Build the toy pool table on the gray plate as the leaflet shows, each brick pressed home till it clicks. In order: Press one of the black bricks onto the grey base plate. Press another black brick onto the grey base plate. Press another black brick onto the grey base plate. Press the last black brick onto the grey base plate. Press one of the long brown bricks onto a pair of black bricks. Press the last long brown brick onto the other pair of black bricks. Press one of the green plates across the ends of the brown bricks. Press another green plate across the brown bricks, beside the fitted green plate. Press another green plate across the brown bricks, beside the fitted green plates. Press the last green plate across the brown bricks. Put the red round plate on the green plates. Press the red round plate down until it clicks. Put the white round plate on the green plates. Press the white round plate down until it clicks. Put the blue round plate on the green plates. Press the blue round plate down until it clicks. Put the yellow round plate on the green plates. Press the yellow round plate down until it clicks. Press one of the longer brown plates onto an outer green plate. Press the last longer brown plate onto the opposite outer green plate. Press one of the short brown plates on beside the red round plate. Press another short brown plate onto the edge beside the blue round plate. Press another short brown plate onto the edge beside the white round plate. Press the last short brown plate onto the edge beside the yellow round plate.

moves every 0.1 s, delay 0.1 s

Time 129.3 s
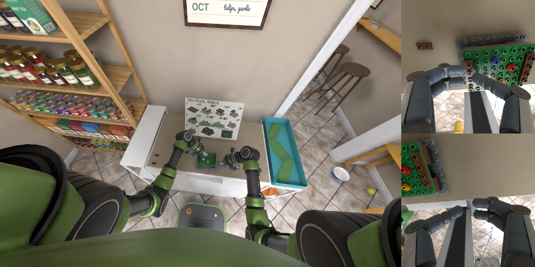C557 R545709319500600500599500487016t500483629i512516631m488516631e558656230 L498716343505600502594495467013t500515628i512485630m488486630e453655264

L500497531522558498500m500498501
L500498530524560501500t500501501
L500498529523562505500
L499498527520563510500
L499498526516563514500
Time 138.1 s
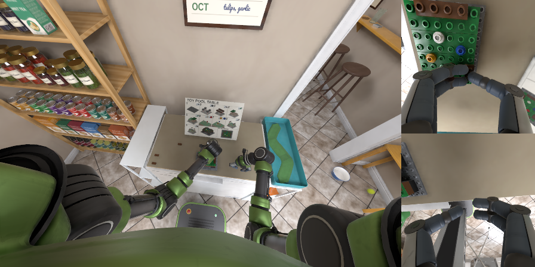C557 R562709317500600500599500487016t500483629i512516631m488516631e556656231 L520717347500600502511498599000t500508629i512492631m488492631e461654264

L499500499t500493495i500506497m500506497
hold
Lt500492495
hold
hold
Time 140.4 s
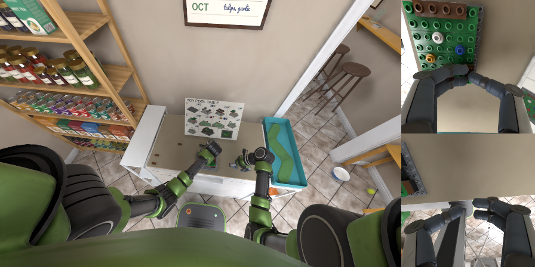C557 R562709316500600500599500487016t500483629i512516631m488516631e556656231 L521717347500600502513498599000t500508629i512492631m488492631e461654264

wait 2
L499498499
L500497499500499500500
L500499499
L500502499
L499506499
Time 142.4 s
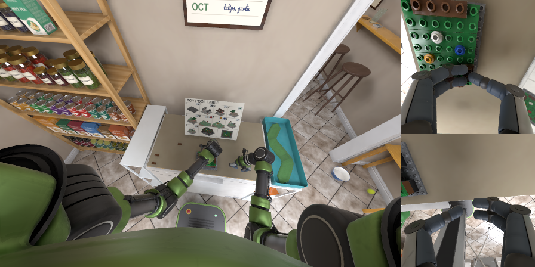C557 R562709316500600500599500487016t500483629i512516631m488516631e556656231 L521719347500600502512498599001t500509629i512490630m488491631e461654264

R499497499 L474487512500495500500t500506501i500494500
L458490521500491500500i500497500
R499498499 L443495529500488500500t500502500
R500498499 L433498535499486500500t500501500m500499500
R500497499 L428501537499485500500
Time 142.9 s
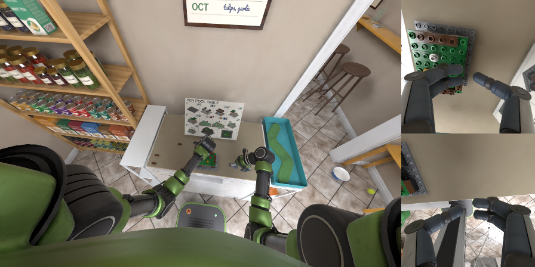C557 R562708316500600500599500487016t500483629i512516631m488516631e556656231 L509715353500600502503498600016t500517629i512483631m488484631e458654264

R500497499 L427503538499484500500
R499497499 L428507537500484500500
R499497499 L431509535500485501500
L440514530500487501500
R500498499 L452519524500490501500
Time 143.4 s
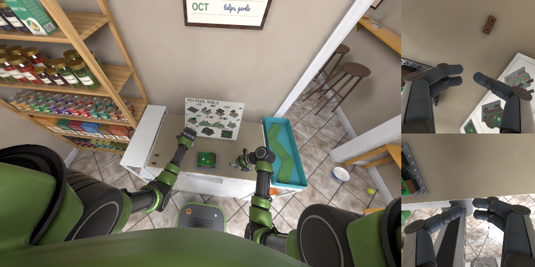C557 R562707316500600500599500487016t500483629i512516631m488516631e556656231 L479717369501600500481500598017t500517629i512483631m488483631e455653270

R500498499 L468519516500493500500
L483512508
hold
L498500500501500501500
hold
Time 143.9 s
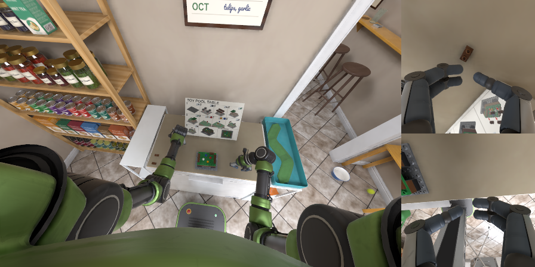C557 R562706316500600500599500487016t500483629i512516631m488516631e556656230 L466723376501600499471501596017t500517629i512483631m488483631e454652276

hold
hold
B498506495
B493516485
B488528474
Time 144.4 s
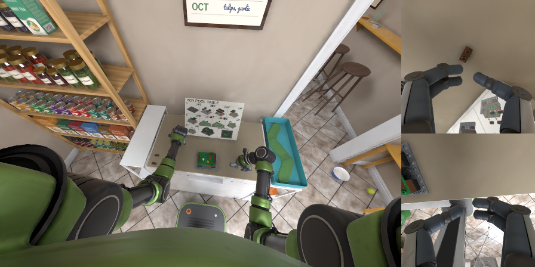C557 R562706316500600500599500487016t500483629i512516631m488516631e556656231 L465723376500600500472500596017t500517629i512483631m488483631e453652275

L496499497 B485538466
B482547458
B479554452
B478558448
B478560446
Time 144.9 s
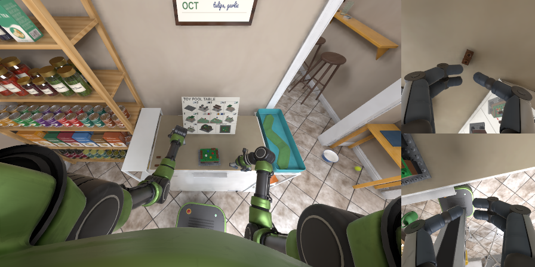C557 R561706316500600500599500488016t500483629i512516631m488516631e556656231 L465723376500600500471500596017t500517629i512483631m488483631e453652276

B478559446
B479556449
B481551453
B483545459
B486536467
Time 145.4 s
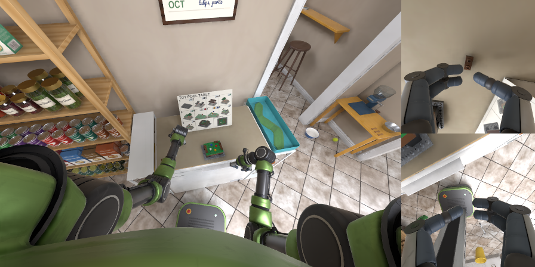C557 R563706317500600500599500487016t500483629i512516631m488516631e557656231 L466723376500600500472500596017t500517629i512483631m488483631e455652276

B490525477
B494513488
hold
hold
hold
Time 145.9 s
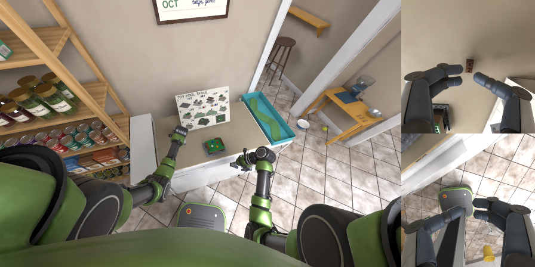C557 R563706316500600500599500487016t500483629i512516631m488516631e558656231 L467723376500600500472500596017t500517629i512483631m488483631e456652276

hold
hold
hold
hold
hold
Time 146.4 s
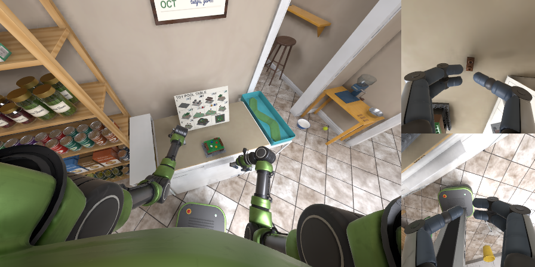C557 R562706316500600500599500487016t500483629i512516631m488516631e556656231 L466723376500600500471500596017t500517629i512483631m488483631e454652275

hold
L501504499
L500508499
L499508499
hold
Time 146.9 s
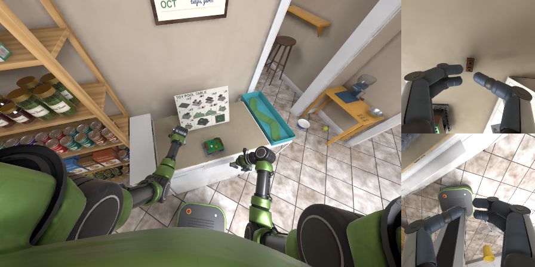C557 R562706316500600500599500487016t500483629i512516631m488516631e556656231 L466725376500600500472500596017t500517629i512483631m488483631e453652276

hold
hold
hold
L498504499
L497508500500501500500
L497511500
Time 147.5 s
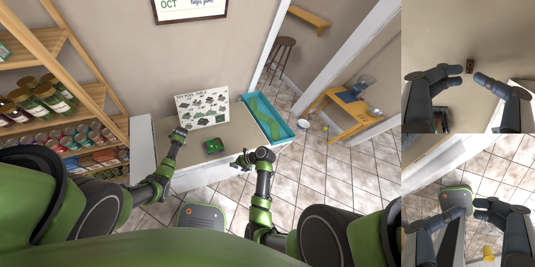C557 R562706316500600500599500487016t500483629i512516631m488516631e556656231 L466726376500600500472500596017t500517629i512483631m488483631e454652276

L498511500t500496500i500504500m500504500
L499509499t500495500i500505500m500505500
L500506499t500495500i500505500m500505500
L500503499t500495500i500505500m500505500
Lt500495500i500505500m500505500
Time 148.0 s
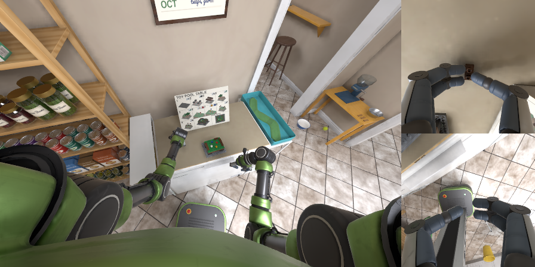C557 R562706316500600500599500487016t500483629i512516631m488516631e556656231 L465731376500600500472500596008t500513629i512488631m488488631e454652277

Lt500495500i500505500m500505500
Lt500495500i500505500m500505500
Lt500498499i500502499m500502499
Lt500494495i500505496m500504496
Lt500491492i500508494m500507494
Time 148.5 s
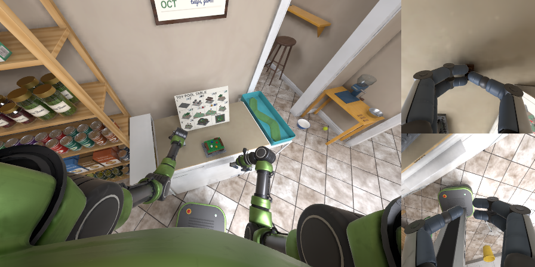C557 R562706316500600500599500487016t500483629i512516631m488516631e556656231 L465731376500600500472500596000t500508630i512492632m488492632e454651278

Lt500490493
Lt500495497i500504498m500503498
Lt500500501i500500501m500500501
Lt500502501i500498501m500498501
Lt500503500i500497500m500497500
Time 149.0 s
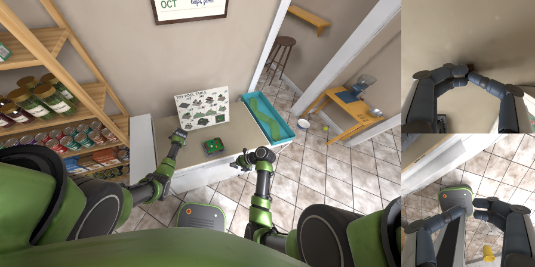C557 R562706316500600500599500487016t500483629i512516631m488516631e556656231 L465731376500600500472500596000t500509630i512491631m488493630e454651278

Lt500505500i500495500m500495500
Lt500507500i500493500m500492500
Li500495500m500494500
Lt500504500
hold
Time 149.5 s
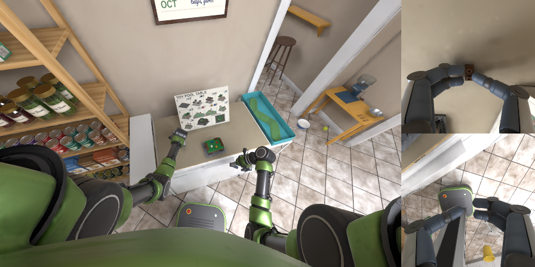C557 R562706316500600500599500487016t500483629i512516631m488516631e556656231 L465731376500600500472500596013t500516630i512485631m488485631e454651277

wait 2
L500498499
hold
L500499499
L500501499
Lt500494500i500506500m500505500
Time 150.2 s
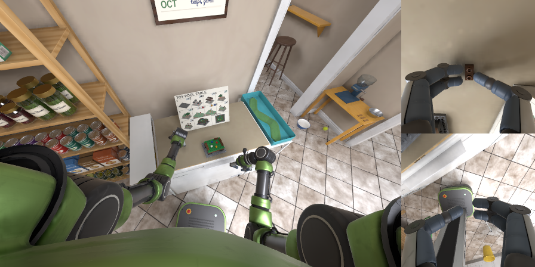C557 R562706316500600500599500487016t500483629i512516631m488516631e556656231 L465731376500600500472500596016t500518630i512484631m488484631e454652277

hold
L500499499t500494500i500506500m500505500
Lt500494500i500506499m500505500
Lt500494500i500506500m500505500
Lt500499500i500501500m500505500
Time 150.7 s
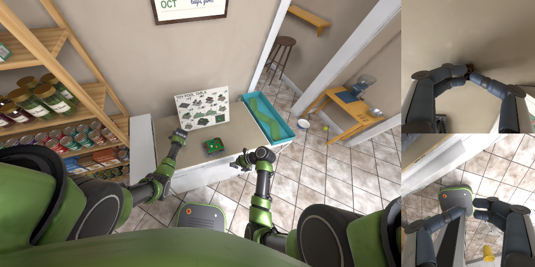C557 R562706316500600500599500487016t500483629i512516631m488516631e556656231 L465731376500600500472500596003t500510630i512491631m488490631e454651278

Lt500497497i500503497m500502498
Lt500494495i500505496m500504497
Lt500492494i500507496m500505496
hold
Lt500491494
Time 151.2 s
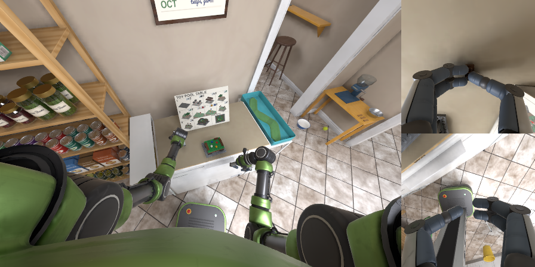C557 R562706316500600500599500487016t500483629i512516631m488516631e556656231 L465731376500600500472500596000t500509629i512492631m488492630e454651277

hold
Lm500506497
hold
Li500508496
Lm500506496
L500497499t500490493
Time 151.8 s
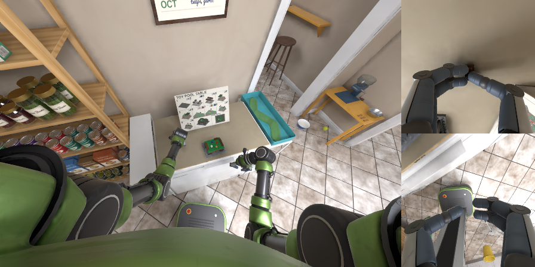C557 R562706316500600500599500487016t500483629i512516631m488516631e556656231 L465731376500600500472500596000t500509629i512492631m488492630e454651277

L502487499
L508475499
L524465497501500500500
L542462495
L561466493501500500500
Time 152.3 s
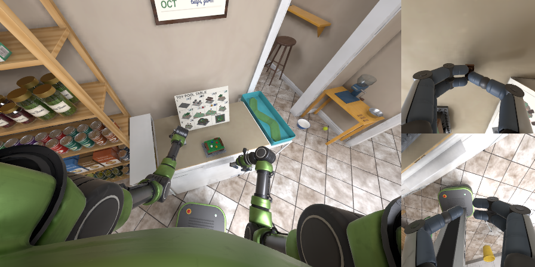C557 R562706316500600500599500487016t500483629i512516631m488516631e557656231 L468725376500600500472500596000t500509629i512492631m488492630e454652276

L572473493501499500500
L578482493502499500500
L578489493
L570495492501500501500
L560499493501500500500
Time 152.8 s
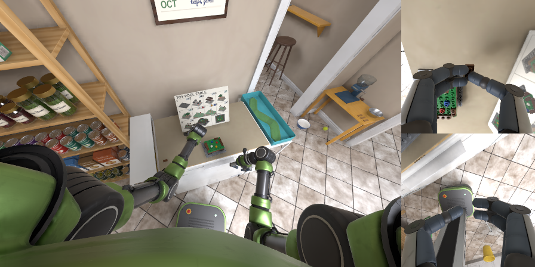C557 R562706316500600500599500487016t500483629i512516631m488516631e556656231 L496714374499600503472497596000t500509629i512492631m488492630e463650279

L545504495501500500500
L531507496
L516508497
L507508499
hold
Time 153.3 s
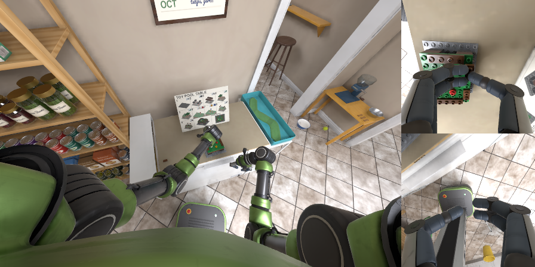C557 R562706316500600500599500487016t500483629i512516631m488516631e556656231 L515716372498600504471496596000t500509629i512492631m488492630e472646283

hold
L499500499
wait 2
L499499499
L499498499
L499499499
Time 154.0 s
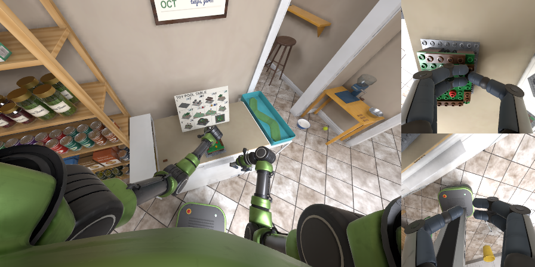C557 R562706316500600500599500487016t500483629i512516631m488516631e556656231 L515717372499600504472496596000t500509629i512492631m488492630e472646284

L499502499
L499506499
L499509499
L499509498
hold
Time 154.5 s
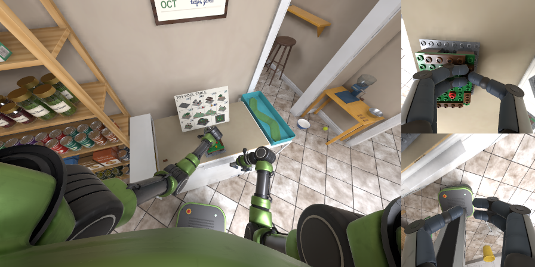C557 R562706316500600500599500487016t500483629i512516631m488516631e556656231 L516719372499600504472496596000t500508629i512491631m488492630e472646284

hold
hold
L499503498t500495498i500505498m500503499
L499501498t500500501i500501500m500501500
L499500498t500502500i500499500m500499500
L498498498t500503500i500497500m500497500
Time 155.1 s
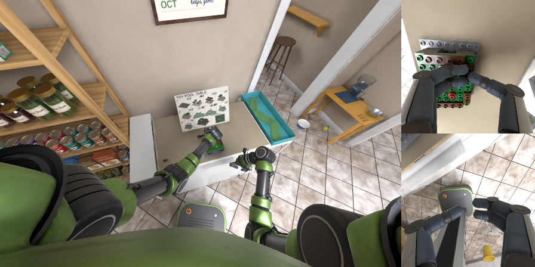C557 R562706316500600500599500487016t500483629i512516631m488516631e556656231 L516719372499600504472496596000t500509629i512492631m488492630e472646284

L492494496t500505500i500495500m500495500
L483489492t500507500i500493500m500494500
L466489485t500505500i500493500m500495500
L451492478t500504501m500496501
L438496473499500500500i500498500
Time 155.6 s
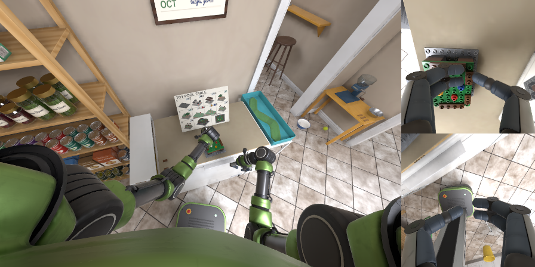C557 R562706316500600500599500487016t500483629i512516631m488516631e556656230 L508716369499600504472496596014t500516629i512484631m488486630e468649280

L431498470
L428500468498500500500
L427501468
L427502468499500500500
L427504468
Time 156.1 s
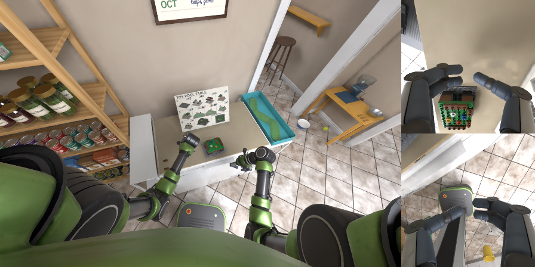C557 R562706316500600500599500487016t500483629i512516631m488516631e556656231 L480716357499600502472498596017t500517629i512483631m488484631e453655261

L427506468499500500500
L428508468
L433510470499500500500
L439512472
L450514478
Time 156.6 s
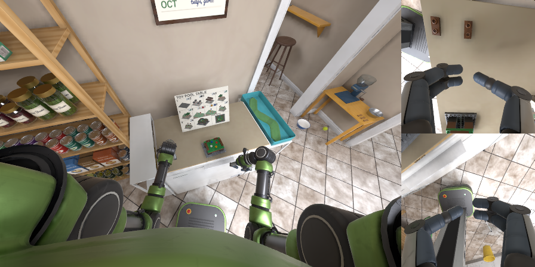C557 R562706316500600500599500487016t500483629i512516631m488516631e557656231 L450719344500600501472499596017t500517629i512483631m488484631e448656243

L461516482
L475516488
L487515493
L495510497
hold
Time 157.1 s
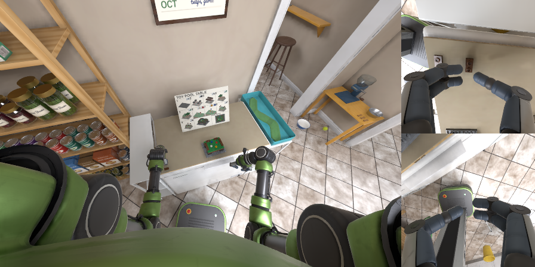C557 R562706316500600500599500487016t500483629i512516631m488516631e557656231 L437725339500600500472500596017t500517629i512483631m488484631e450655237

hold
hold
L499504499500498500500
L498508499499497500500
L498511499499497500500
L499511500500498500500t500496500i500504500m500504500
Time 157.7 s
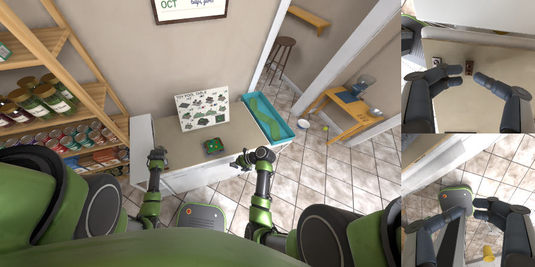C557 R562706316500600500599500487016t500483629i512516631m488516631e557656231 L437727338500600500470500595017t500517629i512483631m488484631e449655237

L500509500t500495500i500505500m500505500
L500506499t500495500i500505500m500505500
L500504499t500495500i500505500m500505500
Lt500495500i500505500m500505500
L500500499t500495500i500505500m500505500
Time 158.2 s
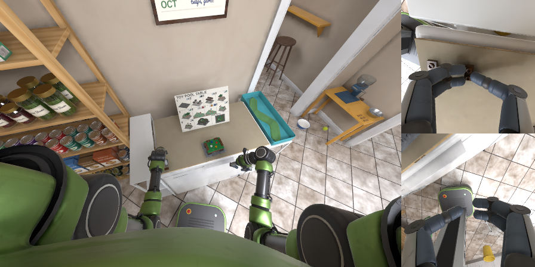C557 R562706316500600500599500487016t500483629i512516631m488516631e557656231 L437731338500600500469500595005t500512630i512488631m488489631e449655238

Lt500501500i500505500m500501500
Lt500497498i500502499m500503498
Lt500496496i500502497m500503497
Lt500495497i500502498m500503498
Li500503498m500503499
